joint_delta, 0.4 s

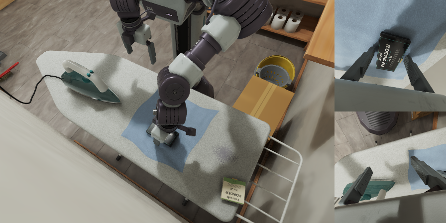R joints 136 -3 -107 109 -55 37 -152, 370 72 1011, 0 0 -100, 0 100 0, 104. L joints -56 146 31 86 -41 38 53, 566 287 893, 0 -23 -97, 100 -3 0, 77. Torso joints 634. Camera 755 497 1567, -35 -32 -88, -53 84 -9

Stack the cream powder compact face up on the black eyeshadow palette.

L546502473495490525445500
